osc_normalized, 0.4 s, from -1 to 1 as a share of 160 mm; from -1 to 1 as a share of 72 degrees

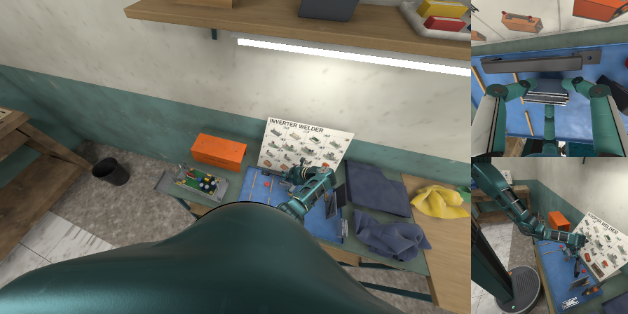R 481 -205 53, 3 13 -99, -66 -74 -11, 50, tips 0 -33 153, 28 16 152, -29 17 152. Base. Camera 98 13 843, 53 10 -84, 19 -98 0

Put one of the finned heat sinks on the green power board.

[0.000, 0.000, 0.000, 0.000, 0.000, 0.000, 0.52, 0.000, 0.048, 0.001, -0.039, -0.017, 0.001, 0.039, -0.017, 0.001, 0.000, 0.000, 0.000]
